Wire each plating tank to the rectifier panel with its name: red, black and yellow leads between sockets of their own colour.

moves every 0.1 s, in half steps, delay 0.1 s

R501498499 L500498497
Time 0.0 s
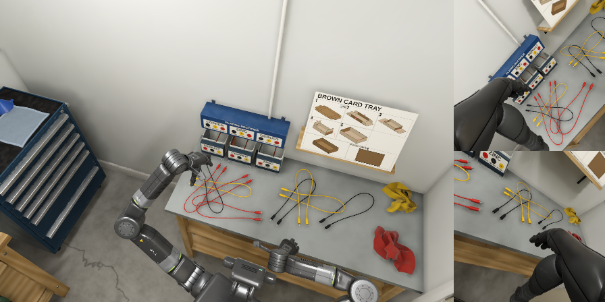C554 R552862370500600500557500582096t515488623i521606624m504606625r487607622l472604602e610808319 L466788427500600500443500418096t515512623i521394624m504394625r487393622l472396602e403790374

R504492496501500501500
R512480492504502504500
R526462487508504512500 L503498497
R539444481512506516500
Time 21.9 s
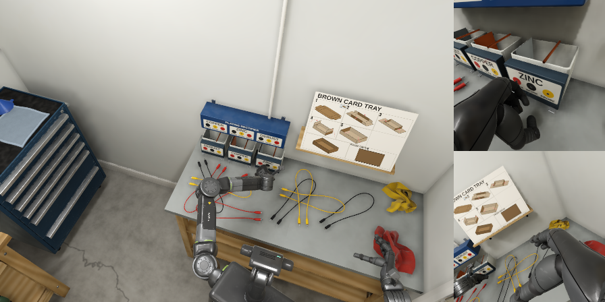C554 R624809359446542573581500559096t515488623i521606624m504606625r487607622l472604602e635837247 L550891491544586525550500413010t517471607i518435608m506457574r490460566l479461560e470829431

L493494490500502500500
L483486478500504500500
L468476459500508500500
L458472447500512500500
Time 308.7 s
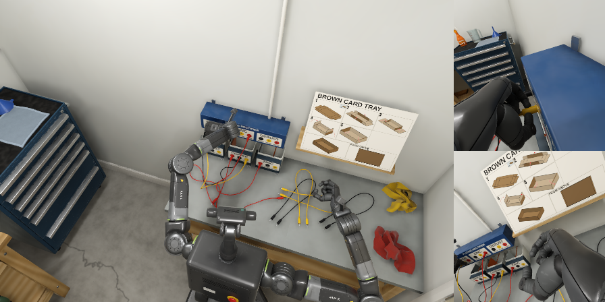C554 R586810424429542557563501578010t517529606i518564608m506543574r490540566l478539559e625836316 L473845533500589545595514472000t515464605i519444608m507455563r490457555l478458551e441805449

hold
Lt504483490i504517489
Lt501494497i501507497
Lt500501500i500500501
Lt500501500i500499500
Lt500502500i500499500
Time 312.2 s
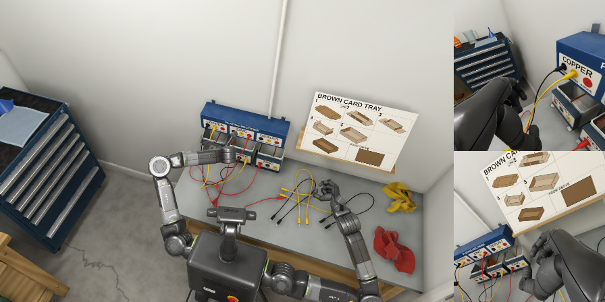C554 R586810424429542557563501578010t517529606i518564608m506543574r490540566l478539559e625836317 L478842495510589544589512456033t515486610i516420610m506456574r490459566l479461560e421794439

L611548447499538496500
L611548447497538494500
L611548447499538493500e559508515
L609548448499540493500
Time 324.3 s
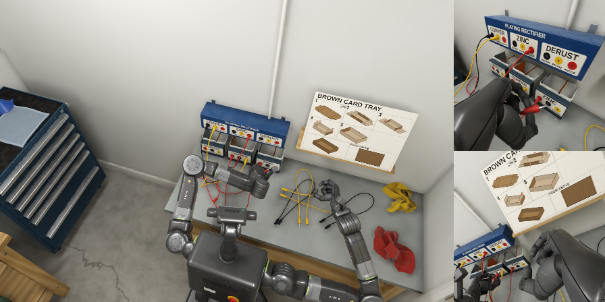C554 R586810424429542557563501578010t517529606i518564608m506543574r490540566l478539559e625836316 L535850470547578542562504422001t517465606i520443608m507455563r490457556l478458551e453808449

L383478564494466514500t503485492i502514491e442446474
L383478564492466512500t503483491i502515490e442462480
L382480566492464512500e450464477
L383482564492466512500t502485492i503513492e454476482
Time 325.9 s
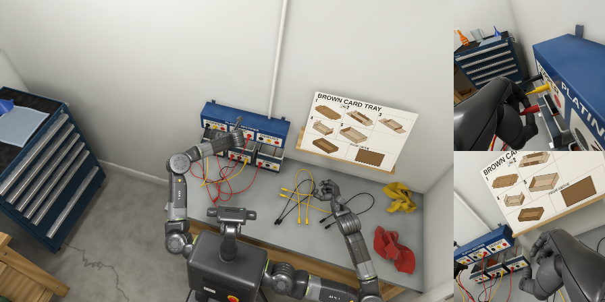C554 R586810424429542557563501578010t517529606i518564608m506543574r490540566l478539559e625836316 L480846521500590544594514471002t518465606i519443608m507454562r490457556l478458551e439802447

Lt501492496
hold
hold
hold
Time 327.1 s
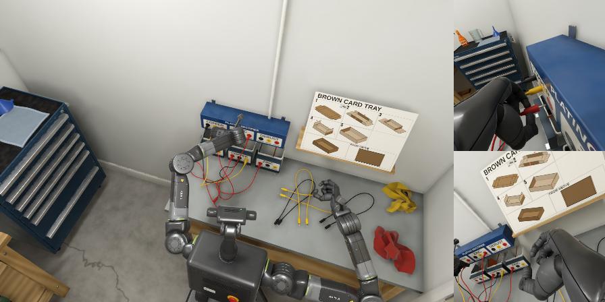C554 R586810424429542557563501578010t517529606i518564608m506543574r490540566l478539559e625836316 L481846524500590543594514470002t518466606i518443608m507454562r490457556l478458551e442803448

L502496511
L502496509
L503496506
Lt502491496i502508496
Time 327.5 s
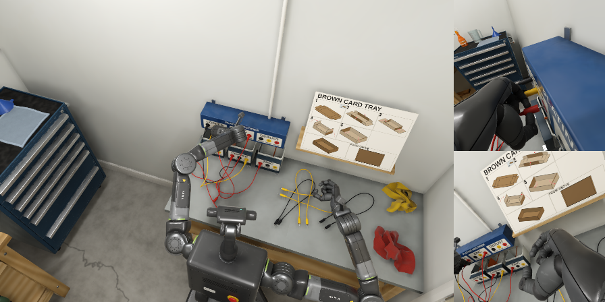C554 R586810424429542557563501578010t517529606i518564608m506543574r490540566l478539559e625836316 L481846526500590543594514470002t517466606i518443608m507454562r490457556l478458551e444804448

L499498501t502490495i502510494
Lt502488494i502511493
Lt502487493i502513492
Lt503485492i503514492
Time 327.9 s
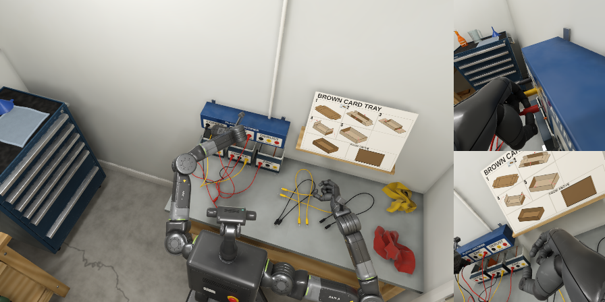C554 R586810424429542557563501578010t517529606i518564608m506543574r490540566l478539559e625836316 L482846526500590543594514470001t517465606i519443607m507454562r490457556l478458551e445804448

Lt503484491i503515491
Lt504479487i503520486m500501501
L500498500t504478486i504521485
L501496501t504477486
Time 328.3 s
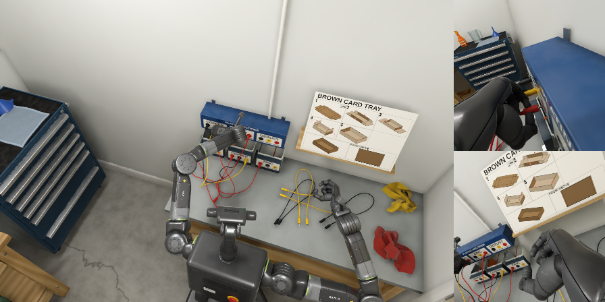C554 R586810424429542557563501578010t517529606i518564608m506543574r490540566l478539559e625836316 L482846526500590543594514470000t517465606i519444607m507455563r490457556l478458551e445804448

L501496504t504477485
L501496507
L504498510
L505498514
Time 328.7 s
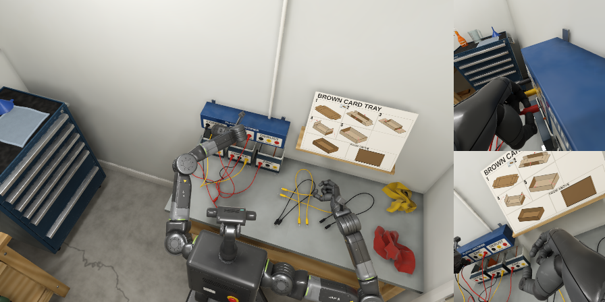C554 R586810424429542557563501578010t517529606i518564608m506543574r490540566l478539559e625836316 L482845527500590543594514470000t517464606i519443608m507455563r490457556l478458551e445805448

L505498517
L506498522
L507500523
L507500523
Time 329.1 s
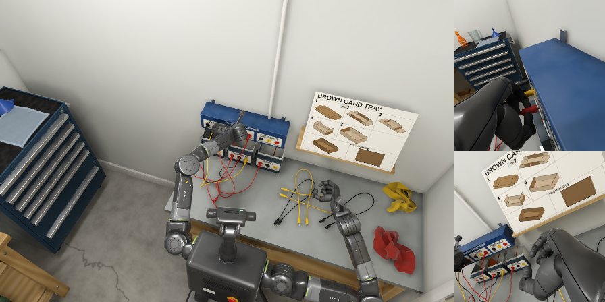C554 R585810423429542557563500578010t517529606i518564608m506543574r490540566l478539559e625836316 L483845529500590543595514471000t514464605i519443608m507455563r490457556l478458551e448806449

L506500524
hold
hold
hold
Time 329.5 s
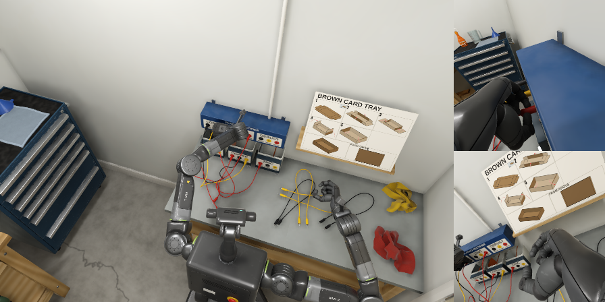C554 R585810423429542557563500578010t517529606i518564608m506543574r490540566l478539559e625836316 L483845530500590543595514471000t513463605i519443608m507455563r490457556l478458551e450807449

hold
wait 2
L503502516
L505504514
L505504517
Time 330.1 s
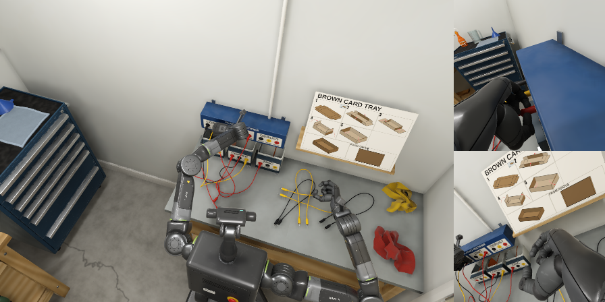C554 R585810423429542557563500578010t517529606i518564608m506543574r490540566l478539559e625836316 L483845530500590543595514471000t513463605i519443608m507455563r490457556l478458551e450807449

L506504519
hold
hold
L504504513
L500504506
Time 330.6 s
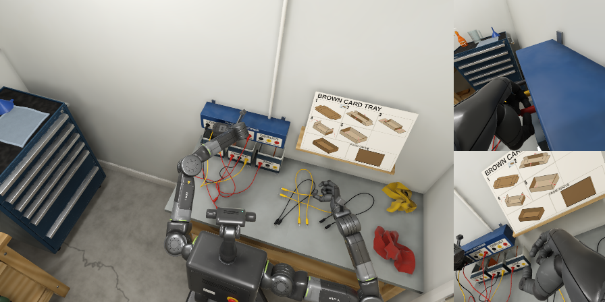C554 R585810423429542557563500578010t517529606i518564608m506543574r490540566l478539559e625836317 L483845530500590543595514471000t512463605i519443608m507455563r490457556l478458551e451807449

L499504501
L497504497497502500500
hold
L500502500
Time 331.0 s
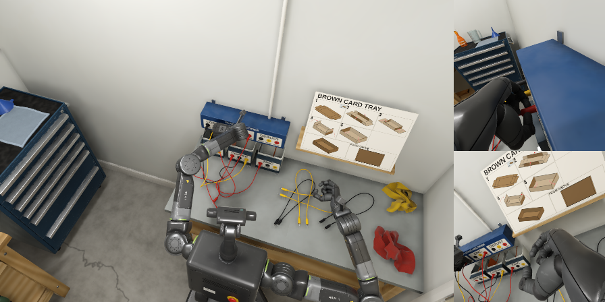C554 R586810423429542557563501578010t517529606i518564608m506543574r490540566l478539559e625836316 L483845530500590544595514471000t514463605i519443608m507455563r490457556l478458551e449806449

hold
hold
Lt503488494i502513493
Lt499500500i500501500
Lt500501500i500499500
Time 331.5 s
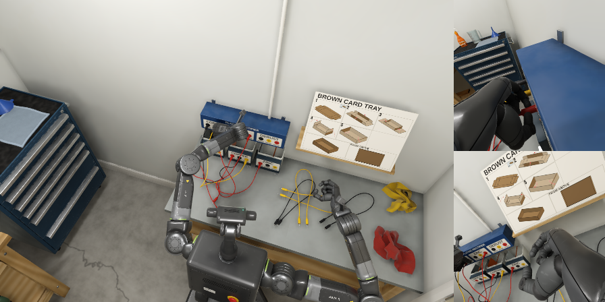C554 R586810424429542557563501578010t517529606i518564608m506543574r490540566l478539559e625836316 L483845530500590543595514471000t514464605i520443608m507455563r490457556l478458551e448806449

Lt500502500i499499500
Lt501502500i500499499
Lt500503500i499498500
Lt502506500i499494499m500501504r500502504l501502502
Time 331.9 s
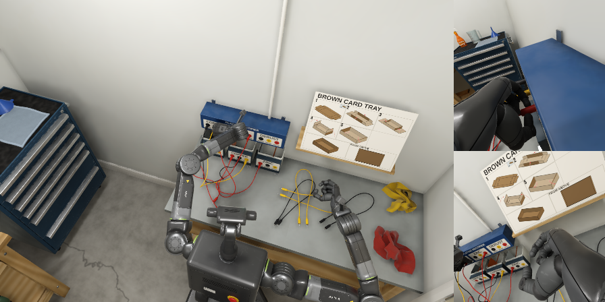C554 R586810424429542557563501578010t517529606i518564608m506543574r490540566l478539559e625836316 L483846530500590543594514470004t514466605i519440608m507455563r490457556l478458551e448806449

Lt502506501i498494499m500501507r500501504l500501503
Lt503502501i499494499m500502507r500502507l501502505
Li499496500m500500506r500500504l500501503
L495494497i499497501m500500505r500500504
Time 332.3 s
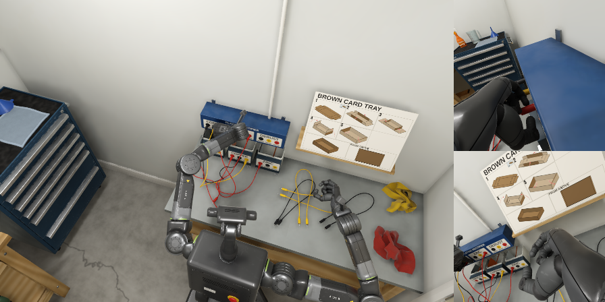C554 R586810424429542557563501578010t517529606i518564608m506543574r490540566l478539559e625836316 L484846530500590543594514470010t517471606i518436606m507457570r490459561l478460555e449806449

L493488493r500500502l500500502
L492478485r500500502
L493470477i499499501r500500502
L489468461i500502500r500500502l500500502
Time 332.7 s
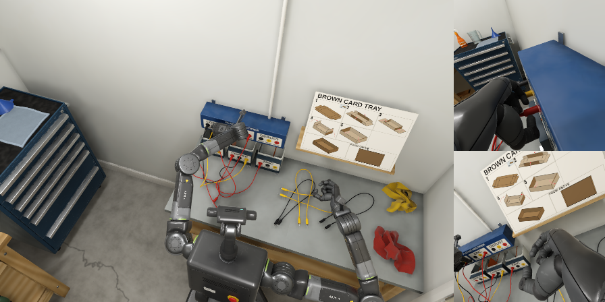C554 R586810424429542557563501578010t517529606i518564608m506543574r490540566l478539559e625836316 L483843528500590543594514470010t517470606i517433608m507457574r490459564l478460557e447805448

L481474439r500501501
L470478419r500501501l501500501
L464480406e429460472
L465482407i500501500l501501501
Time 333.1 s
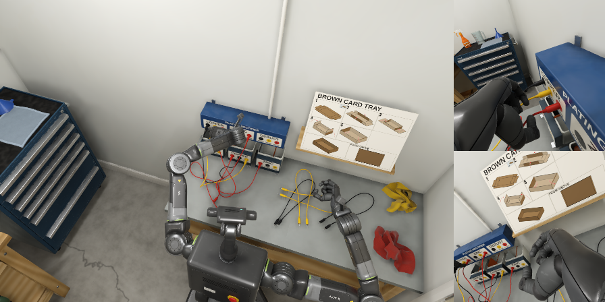C554 R586810424429542557563501578010t517529606i518564608m506543574r490540566l478539559e625836316 L479839516500590543594514470010t517470606i517435608m507457574r490460566l478460559e439799446

L469484418
L475488436e463472474
L481492455e479470473
L487496471e490476480
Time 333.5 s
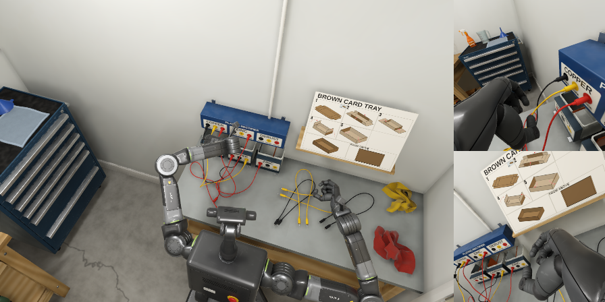C554 R586810424429542557563501578010t517529606i518564608m506543574r490540566l478539559e625836316 L474836501500590543594514470009t517470606i518435608m507457574r490460566l479461560e428793440

hold
hold
hold
L497498500
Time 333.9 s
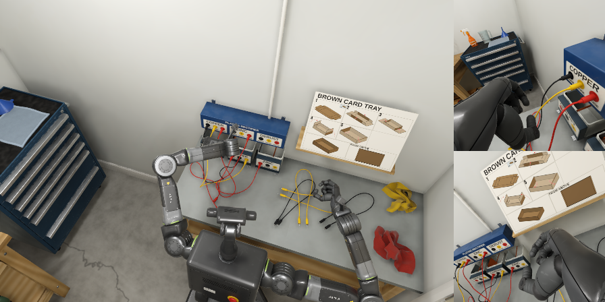C554 R586810424429542557563501578010t517529606i518564608m506543574r490540566l478539559e625836316 L473836499500590543594514470009t517470606i518435608m507457574r490460566l479461560e426790438

hold
B500500497
B499501490
B499503478
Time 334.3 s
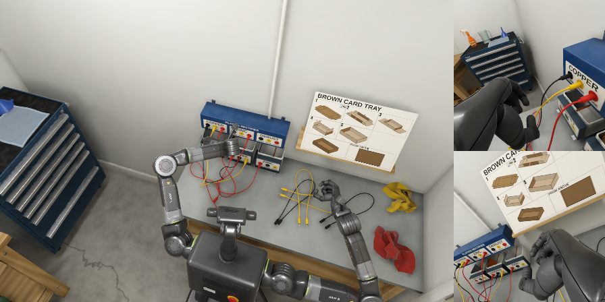C554 R586810423430542557563501577010t517529606i518564608m506543574r490540566l478539559e625836316 L474836499500590543594514470009t517470606i518435608m507457574r490460566l479461560e427790438

B498504466
B497505454
B497506446
B497507437
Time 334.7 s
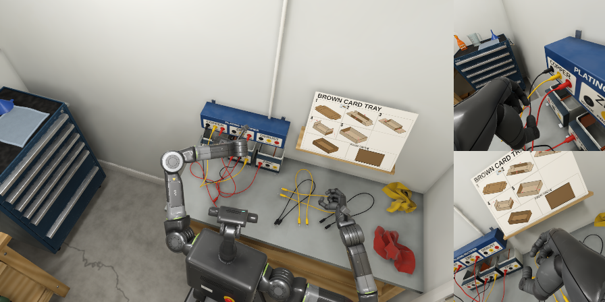C554 R592810412436542565571501570010t517529606i518564608m506543574r490540566l478539559e620836304 L489836500505591542590514460009t517470606i518435608m507457574r490460566l479461560e434790443

B496507431
B496508425
B496509421
B496509419
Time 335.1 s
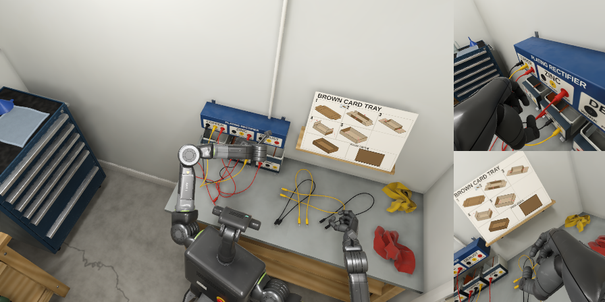C554 R600810389451542576584501554010t517529606i518564608m506543574r490540566l478539559e606836278 L517836496514590540580514442009t517470606i518435608m507457574r490460566l479461560e451790452

B496509419
B496508421
B496508426
B496507432
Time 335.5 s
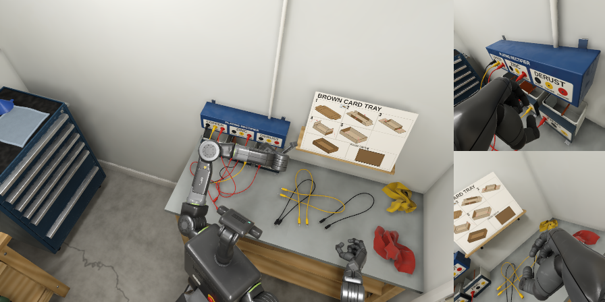C554 R603810362470542586594501533010t517529606i518564608m506543574r490540566l478539559e583836252 L548836485523591536564514425009t517470606i518435608m507457574r490460566l479461560e473790458

B496507438
B497506447
B498505456
B498503468
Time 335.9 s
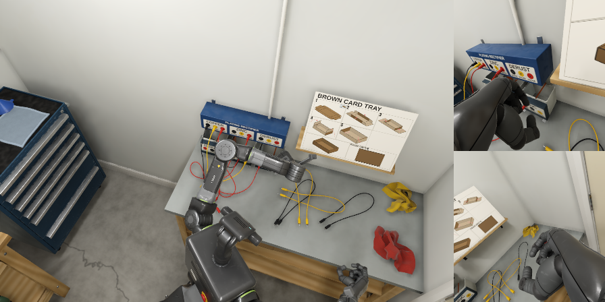C554 R601810341486542590599501516010t517529606i518564608m506543574r490540566l478539559e561836236 L568836472529590532550514415009t517470606i518435608m507457574r490460566l479461560e491790458

B499502479
B500501491
hold
hold
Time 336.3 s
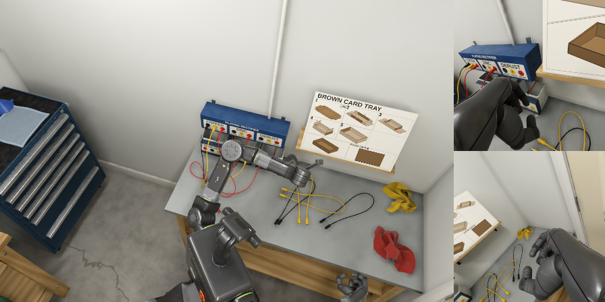C554 R600810335490542590599501511010t517529606i518564608m506543574r490540566l478539559e553836231 L574836468530590530546514412009t517470606i518435608m507457574r490460566l479461560e498790458

hold
hold
L497502497500506500500
L498510491499516499500
L499518484497528497500
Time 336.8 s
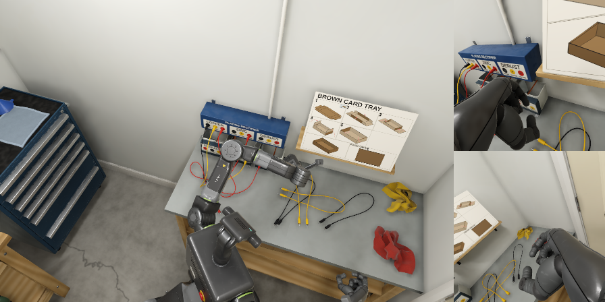C554 R601810335490542590599501511010t517529606i518564608m506543574r490540566l478539559e553836231 L574836468530590530545514412009t517470606i518435608m507457574r490460566l479461560e498790458

L497526479497538497500
L499532472497550497500
L500538467497558497500
L502538466496560496500
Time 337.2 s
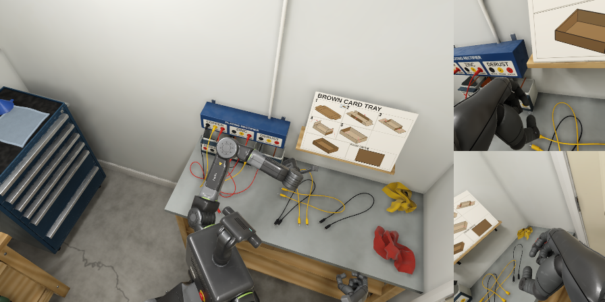C554 R601810335490542590599501511010t517529606i518564608m506543574r490540566l478539559e553836231 L574841463538590520523512403009t517470606i518435608m507457574r490460566l479461560e492792463

L501540465496562496500
L501540465495562497500e450534537
L501540465495562497500
L503540465495560497500
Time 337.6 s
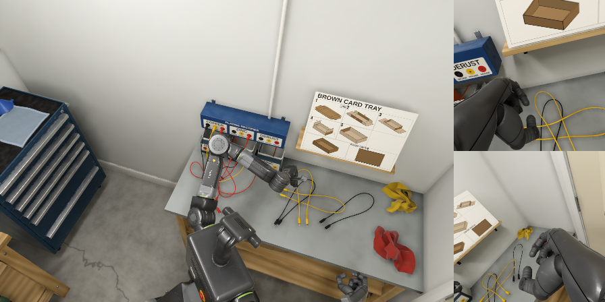C554 R600810335490542590599501511010t517529606i518564608m506543574r490540566l478539559e553836231 L575849456544590501482510402009t517470606i518435608m507457574r490460566l479461560e483799471

L503540465495560497500
L503540465494560500500
L503540465494562500500
L503542465494562500500e478538517
